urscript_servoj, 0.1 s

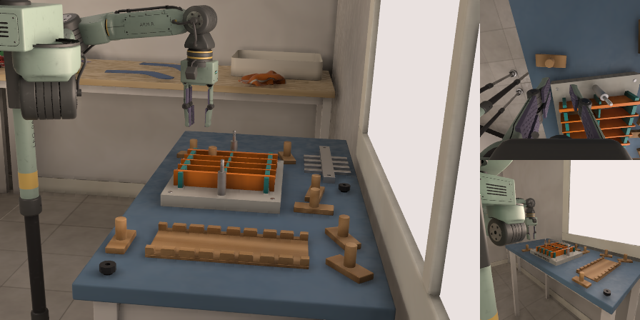R joints -110 102 74 120 -109 -97 -96, 494 293 117, 0 -1 -100, 99 -12 1, 35. Torso joints 604. Base. Camera 728 -1208 468, -8 95 -29, 99 9 4
servoj([-1.9185, 1.7763, 1.2948, 2.0929, -1.8941, -1.6949, -1.6729])
rq_move(181)
set_torso([0.604])
set_base([0.000, 0.000, 0.0000])

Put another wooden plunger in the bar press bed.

servoj([-1.9667, 1.7352, 1.3221, 2.0608, -1.8335, -1.7085, -1.5472])
set_base([0.000, 0.000, -0.0001])
